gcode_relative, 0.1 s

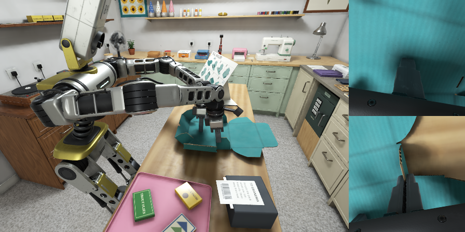R 589 -72 60, 19 -2 -98, -10 -99 0, 2. L 524 59 15, -1 -21 -98, -10 -97 21, 0. Base. Camera 465 -660 514, -9 86 -51, 100 9 -2

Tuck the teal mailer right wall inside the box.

T1 G91 G1 X-4.4 Y0.5 Z-0.6 A-0.6 B-5.2 C0.0 S0.0
